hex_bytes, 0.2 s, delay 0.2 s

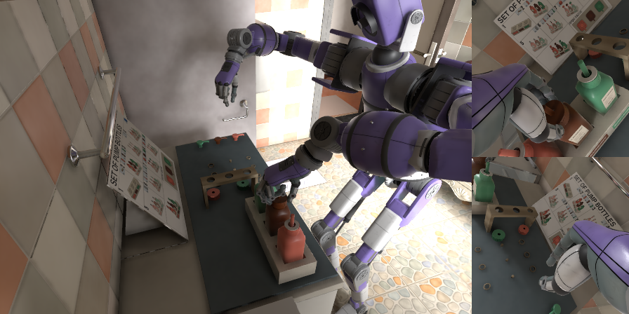R -44 430 972, 0 100 0, -55 0 -83, 10, tips 15 29 124, 15 65 125, 6 43 74, -10 40 65. L 85 511 536, 0 100 -1, 100 0 -6, 36, tips 15 -20 124, 25 -72 126, 7 -71 125, -10 -41 59. Base. Camera 1497, -3 57 82, 100 5 0

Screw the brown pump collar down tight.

800800800800800800E548008008008008008008008008008008008007FE80280481D7F6B43C828008008008008008008008008008007F47EC800800800
